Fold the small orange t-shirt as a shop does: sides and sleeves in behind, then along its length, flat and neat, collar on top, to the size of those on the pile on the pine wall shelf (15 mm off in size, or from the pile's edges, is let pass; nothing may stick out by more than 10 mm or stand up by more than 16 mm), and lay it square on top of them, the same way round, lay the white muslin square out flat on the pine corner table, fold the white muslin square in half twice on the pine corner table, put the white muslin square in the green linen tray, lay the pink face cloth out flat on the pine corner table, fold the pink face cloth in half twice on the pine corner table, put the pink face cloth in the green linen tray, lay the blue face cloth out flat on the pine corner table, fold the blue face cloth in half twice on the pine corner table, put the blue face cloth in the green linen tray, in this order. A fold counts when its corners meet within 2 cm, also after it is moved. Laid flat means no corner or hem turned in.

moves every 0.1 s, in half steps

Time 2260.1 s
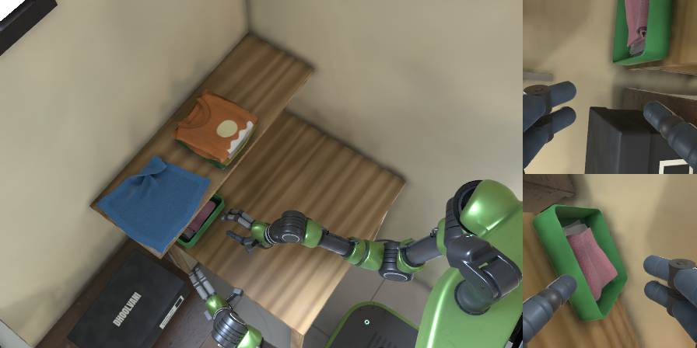C564 R455894398410525536491409540054t500464646i512535647m488536647e582895368 L434891355446524581521597485054t500536645i512465646m488465647e531898279

R544490479534480495500 L499500477504496505500
R544488479535478497500 L498500475504496505500
R544490481536478494500 L498502475504496505500
R542490481534480495500 L499502477502498506500
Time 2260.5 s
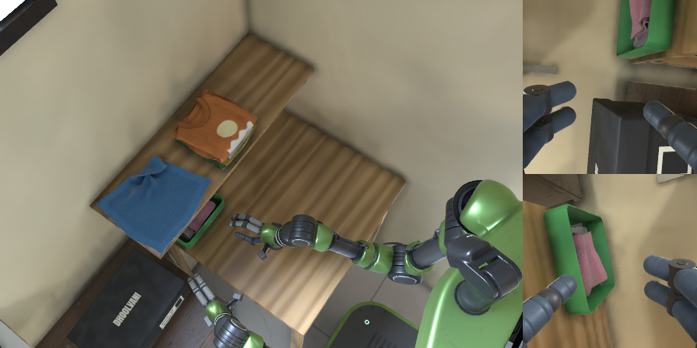C564 R462892395407521530485403521054t500464646i512535647m488536647e588897366 L434892351444521580518597488054t500536645i512465646m488465647e533899277

R532492487526486495500 L499502484
hold
R508496497506496500500
hold
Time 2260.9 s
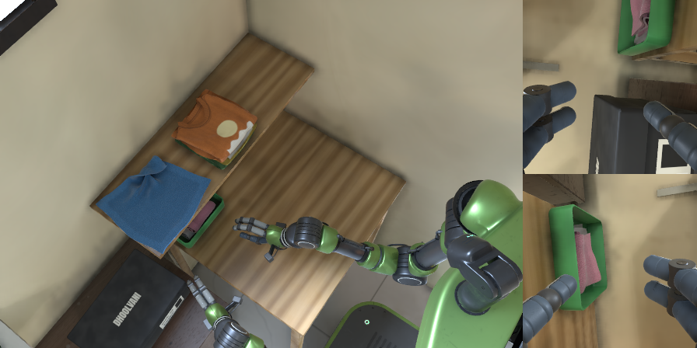C564 R465891393406520527483402512054t500464646i512535647m488536647e592898366 L433892350444520580517598488054t500536645i512465646m488465647e534899277

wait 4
R502500499
R500500500
hold
R500500500
hold
hold
hold
R502496499 L502496499
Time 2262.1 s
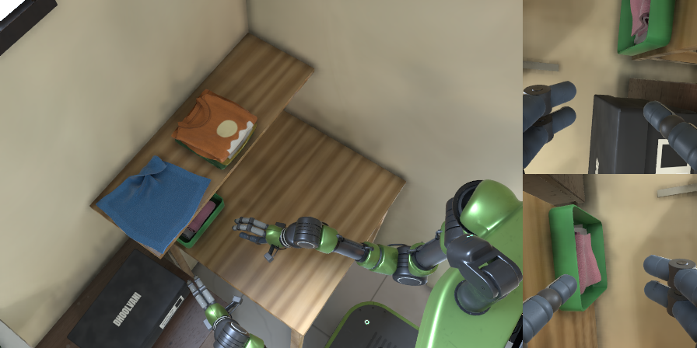C564 R464892394406520527483402512054t500464646i512535647m488536647e592898366 L433892350444520580517598488054t500536645i512465646m488465647e534899277

R502488499e500488500 L502488499e502490499
R502476499e500476500 L502474499e502476499
R502460499e500460500 L502460499e502460499
R502448499e498450501 L502448499e500450500
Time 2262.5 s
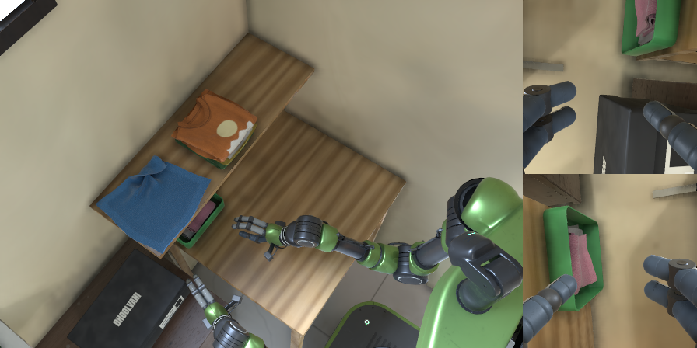C564 R464888394406520527483402512054t500464646i512535647m488536647e592895366 L433888350444520580517598488054t500536645i512465646m488465647e534896277

R502434499e496444501 L502434499e498444501
R502430499e494440502 L502430499e496442501
R502430499e494440502 L502428499e496440501
R502434499e496440501 L502434499e498440501
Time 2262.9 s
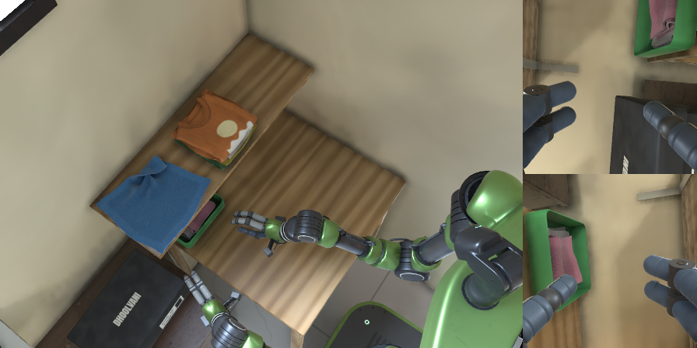C564 R464877394406520527483402512054t500464646i512535647m488536647e591886366 L433877350444520580517598488054t500536645i512465646m488465647e534887277

R502436499e498440501 L503436501e500440500
R503438501e498440501 L503438501e500440500
R504438501e500440500 L503438501e500440500
R504440501e500440500 L502438499e500440500
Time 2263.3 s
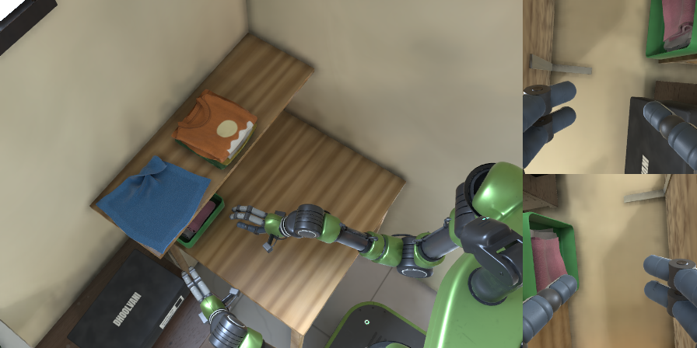C564 R464868394406520527483402512054t500464646i512535647m488536647e591877366 L433868350444520580517598488054t500536645i512465646m488465647e534878277

R502440499e500440500 L502438499e500440500
R502440499e500440500 L502440499e502440499
R502438499e498440501 L502438499e500440500
R502440499e500440500 L502442499e502440499
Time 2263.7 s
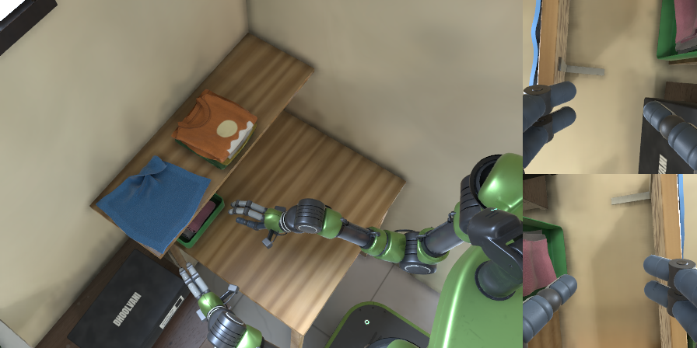C564 R464858394406520527483402512054t500464646i512535647m488536647e591867366 L433858350444520580517598488054t500536645i512465646m488465647e534868277

R502440499e498440501 L504440499e502440499
R502440499e500440500 L504440499e502440499
R502440499e500440500 L502438499e500440500
R504444499e502440499 L502444499e502440499
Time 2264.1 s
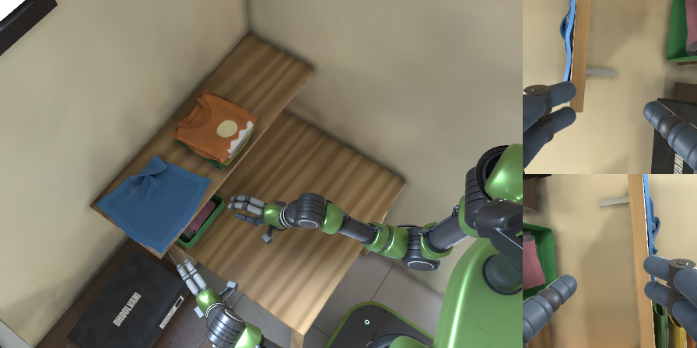C564 R464849394406520527483402512054t500464646i512535647m488536647e591858366 L433849350444520580517598488054t500536645i512465646m488465647e534859277

R504454499e504444499 L502452499e504444499
R502468499e504458499 L502466499e506458498
R502482499
hold
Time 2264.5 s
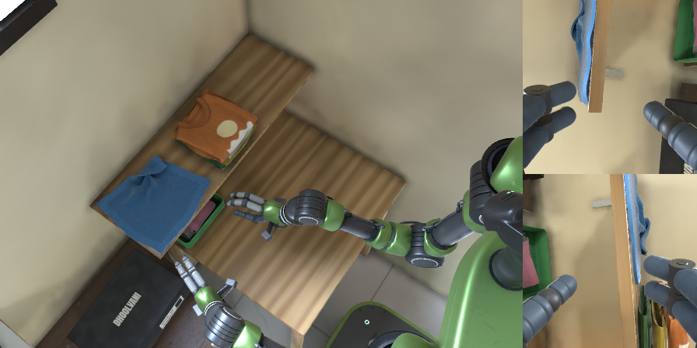C564 R464845393406520527483402512054t500464646i512535647m488536647e592850366 L433844350444520580517598488054t500536645i512465646m488465647e534851277

hold
hold
R482496517 L487498513
R460496532 L471498527
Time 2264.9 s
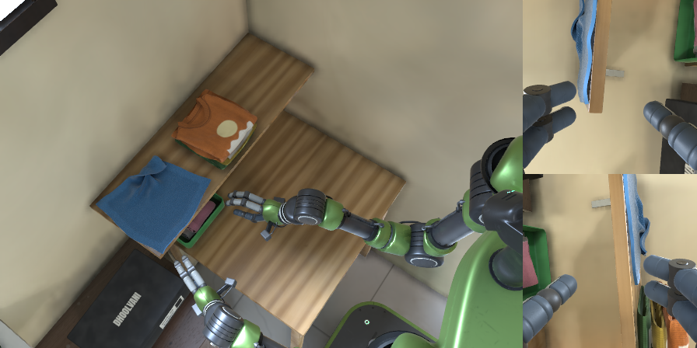C564 R463844394406520527483402512054t500464646i512535647m488536647e592850366 L432844351444520580517598488054t500536645i512465646m488465647e534851277

R442496547 L456498538501498502500
R433498552 L450498545
R431498553 L448498545
R433496552 L450496545
